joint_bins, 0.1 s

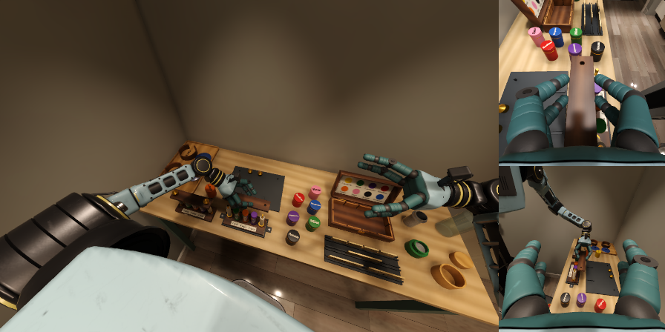R joints 33 38 -23 89 128 -89 8, 446 -113 410, -26 96 -12, 95 28 15, 112, tips 19 -66 131, 19 66 131, -19 66 131, -19 -66 131. L joints -7 50 -15 104 96 -60 14, 401 187 156, 16 -77 -62, -98 -20 0, 34, tips 19 25 131, 19 -25 131, -19 -28 132, -19 27 131. Torso joints 914. Base. Camera 121 36 748, 56 30 -78, 47 -88 0

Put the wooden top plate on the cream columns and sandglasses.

128 128 128 128 128 128 128 255 128 128 128 128 128 128 128 128 128 128 128 128 126 129 129 129 128 128 128 79 128 128 128 128 128 128 128 128 128 128 128 128 128 128 128 128
